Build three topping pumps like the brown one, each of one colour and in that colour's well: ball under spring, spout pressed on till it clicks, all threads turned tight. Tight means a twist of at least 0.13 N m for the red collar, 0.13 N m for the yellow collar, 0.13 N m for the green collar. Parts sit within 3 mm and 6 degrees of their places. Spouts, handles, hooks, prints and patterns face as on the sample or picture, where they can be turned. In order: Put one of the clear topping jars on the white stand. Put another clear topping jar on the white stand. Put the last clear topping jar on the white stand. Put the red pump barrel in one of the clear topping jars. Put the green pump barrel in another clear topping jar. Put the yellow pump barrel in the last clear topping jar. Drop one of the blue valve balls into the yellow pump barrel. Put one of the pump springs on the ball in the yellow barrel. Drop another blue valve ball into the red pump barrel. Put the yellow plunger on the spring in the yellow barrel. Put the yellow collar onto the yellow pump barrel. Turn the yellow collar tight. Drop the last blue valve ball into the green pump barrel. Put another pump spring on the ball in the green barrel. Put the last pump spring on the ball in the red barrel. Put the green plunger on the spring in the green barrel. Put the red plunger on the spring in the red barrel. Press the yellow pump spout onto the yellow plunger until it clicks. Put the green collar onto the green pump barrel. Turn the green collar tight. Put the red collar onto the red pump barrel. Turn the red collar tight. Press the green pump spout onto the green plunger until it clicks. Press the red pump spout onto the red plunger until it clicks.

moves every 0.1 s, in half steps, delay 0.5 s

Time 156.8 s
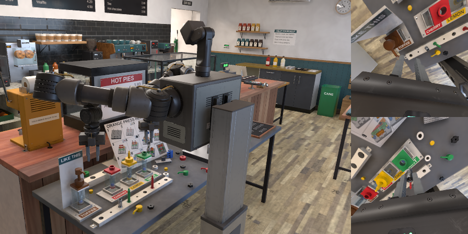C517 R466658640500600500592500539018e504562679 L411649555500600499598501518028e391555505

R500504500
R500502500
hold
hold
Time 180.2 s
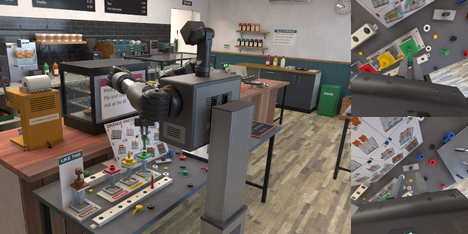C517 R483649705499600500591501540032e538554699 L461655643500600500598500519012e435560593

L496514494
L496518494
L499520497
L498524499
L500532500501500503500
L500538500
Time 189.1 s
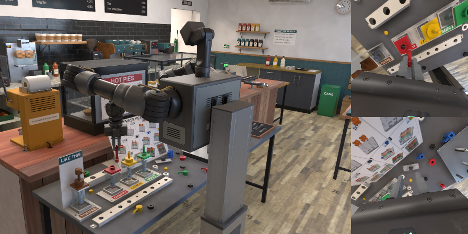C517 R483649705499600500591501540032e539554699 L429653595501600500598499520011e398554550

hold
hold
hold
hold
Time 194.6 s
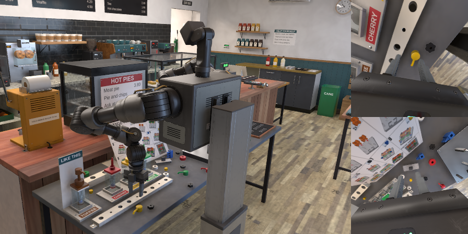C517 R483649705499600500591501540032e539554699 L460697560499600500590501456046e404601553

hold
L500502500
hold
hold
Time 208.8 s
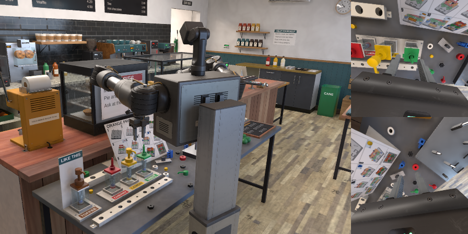C517 R514650722499600500598501517032e567554702 L455656647498600503573499568047e413561609

L495498493
R497498496
hold
L503500504
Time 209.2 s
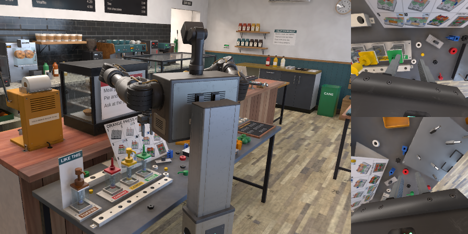C517 R532650728499600500600501505032e582554702 L463656660499600503581499559047e417561628

hold
hold
hold
L487502495500496500500
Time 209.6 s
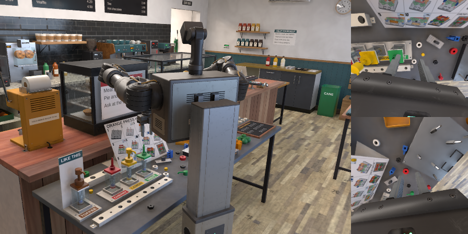C517 R530649727499600500600501506032e581554702 L462656659499600503580499560047e417561628

L471506492500490500500
L442512486500478500500
L416518480501468498500
L392522474501462498500
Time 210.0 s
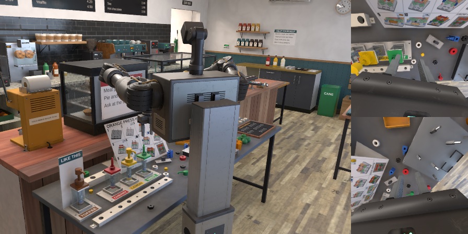C517 R531649727499600500600501506032e581554702 L463656659499600503580499560047e417561628

L382524472501458498500
L380524471500458500500
L382524472498456499500e432514432
L384522472498456499500e441508434
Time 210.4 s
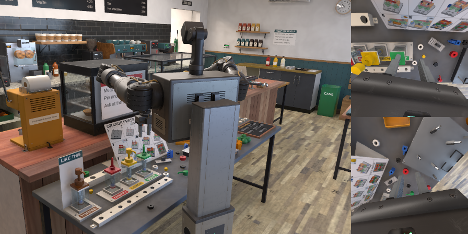C517 R531649728499600500600501506032e581554702 L458657658498600503576499565047e413562625

L386524473500458500510
L384532472500458500500
L387542472500456500500
L396558474501454498500
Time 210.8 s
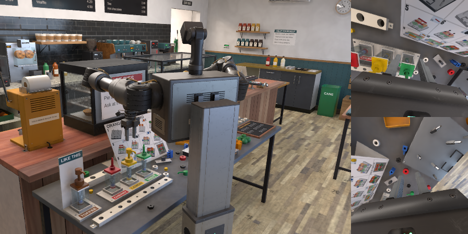C517 R530649727499600500600501506032e581554702 L436661653499600503556498583047e398566613

L406574477500456500500
L413584481498456499500
L415586482498456499500
L418588481500458500500
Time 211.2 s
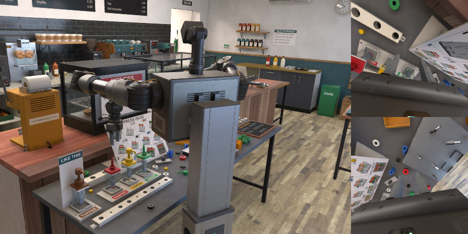C517 R531649727499600500600501506032e581554702 L414666648499600502530499595057e387569600

L420588482500458500500
L429580482500464500500
L442568486500470500500
L462552492502480501500
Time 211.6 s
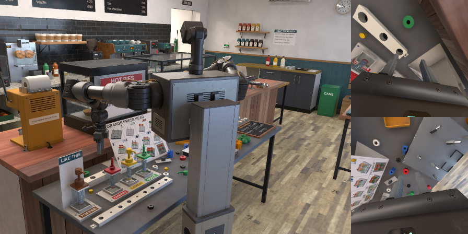C517 R531649727499600500600501506032e581554702 L395679643499600501501499600057e383578593

L479538496502486501500
L489524499
L496514500
L497508501
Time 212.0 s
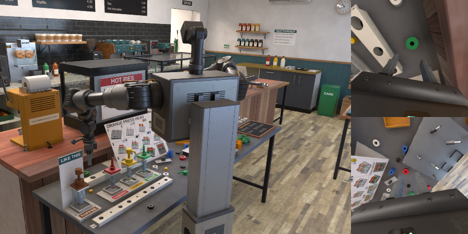C517 R531649727499600500600501506032e581554702 L379696640500600500473500596057e383590591

L500506500
hold
hold
hold
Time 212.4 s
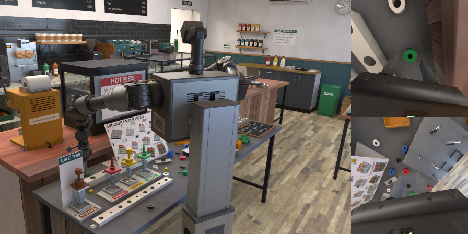C517 R531649727499600500600501506032e581554702 L374704638500600500463500593057e386596591

L502506501
L502514501
L502524501
L500530500
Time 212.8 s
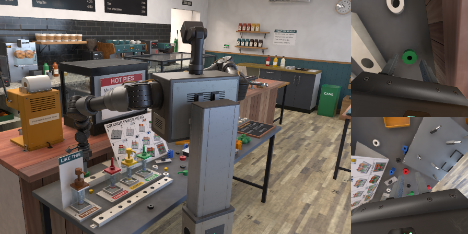C517 R531649727499600500600501506032e581554702 L374706638500600500463500593057e386597592

L500528500
L500522500
L501512498
hold
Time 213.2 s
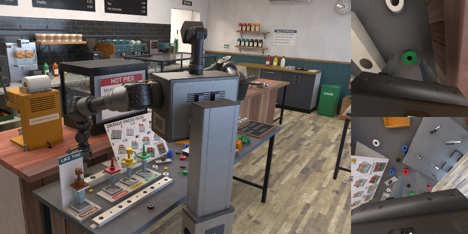C517 R531649727499600500600501506032e581554702 L374708638500600500463500593057e387598592

hold
L500500500500500500480
hold
hold
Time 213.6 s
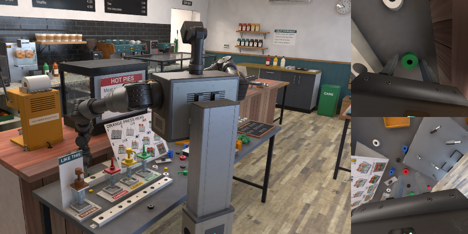C517 R531649727499600500600501506032e581554702 L374713639500600500463500593057e389602594

hold
L500498500
L500488500e492484503
L502474501
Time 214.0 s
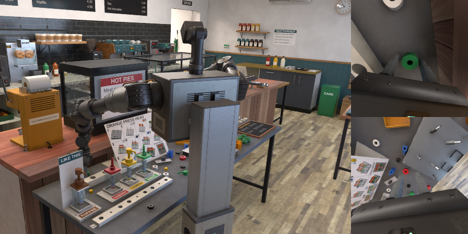C517 R531649727499600500600501506032e581554702 L374713638500600500463500593047e390603594

L513454502500496500500
L529440501498490499500
L555434506498480499500
L580434507500472500500
L596436510500466500500
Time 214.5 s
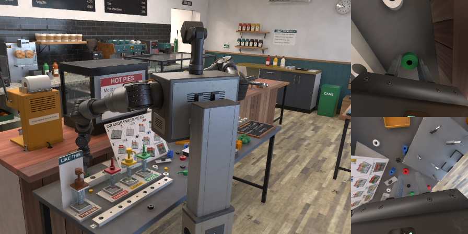C517 R531649727499600500600501506032e581554702 L374712638500600500463500593041e389602594

L597438509498466499500
L598440510498466499500
L598440510498466499500e507478522
L600440510498464499500e512480529
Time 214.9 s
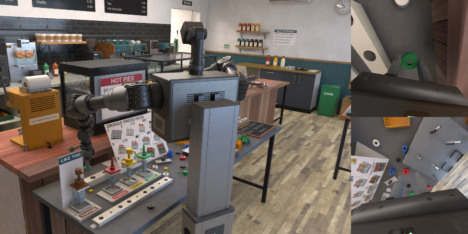C517 R531649727499600500600501506032e581554702 L379702639500600500457500590041e385594591

L600438510501464498500e517474538
L600440510501464498500e520462544
L598440510500466500500e528448555
L598440510498466499500e535438560
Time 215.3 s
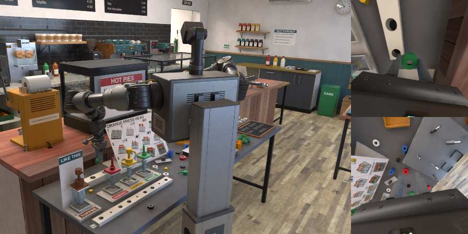C517 R531649727499600500600501506032e581554702 L397690641499600500438500579041e383590591

L598438510498466499500e543434565
Re500500500 L598440510498464499500e547440562
Re500498500 L598438510498464499500e556434562
L597444507498466499500e556444558
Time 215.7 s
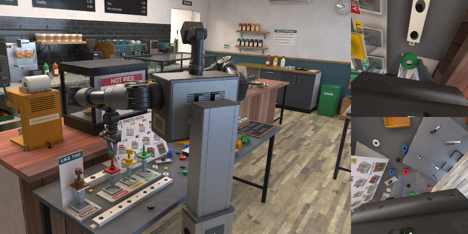C517 R531649727499600500600501506032e581554702 L416678643500600501422499562041e386584597

L594448510500470500500e558454554
L581466508501472498500e556468544
L563484508501476498500e547472535
L541500503498484499500e537486525
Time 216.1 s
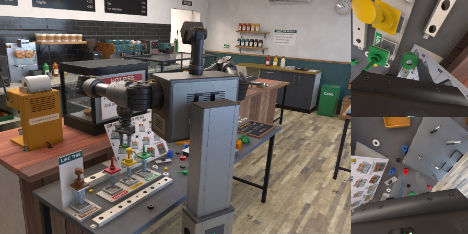C517 R531649727499600500600501506032e581554702 L435666645500600500410500543041e394572609

L523508503
L507514499500498500500
L501512498
L500508500
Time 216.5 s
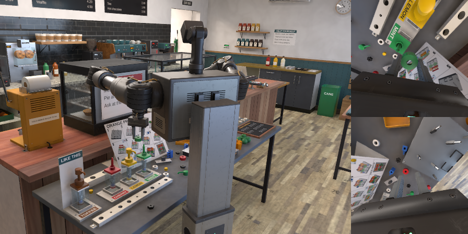C517 R531650727499600500600501506032e581554702 L455657647500600500402500521041e407562621

hold
hold
hold
hold
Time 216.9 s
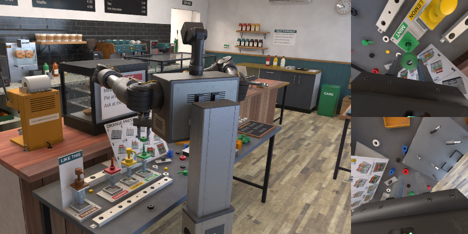C517 R531649728499600500600501506032e581554702 L459658647500600499401500516041e410562623

hold
hold
L501502489
L504506479
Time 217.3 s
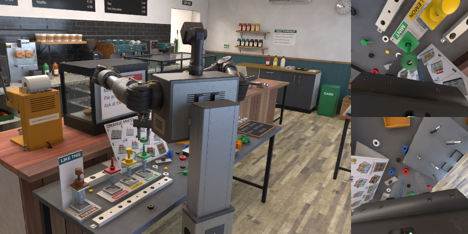C517 R531649727499600500600501506032e581554702 L459659647500600500401500516041e410563623

L505514473
L504518475
L502522483
L500524491
L501526498
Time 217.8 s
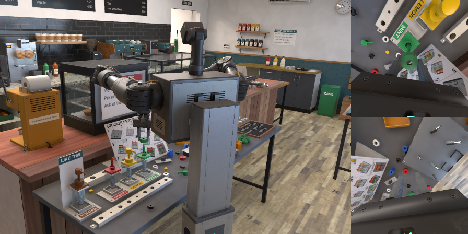C517 R531649727499600500600501506032e581554702 L459659646500600500401500516041e410563623

L500526500
L500526500
L500526500
L502528496
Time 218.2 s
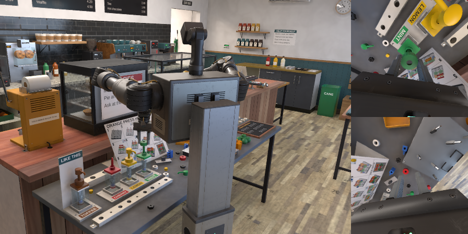C517 R531649727499600500600501506032e581554702 L460663642500600500401500516041e409566623

L502530496
L503528499
L503524499
L501518498e504508502
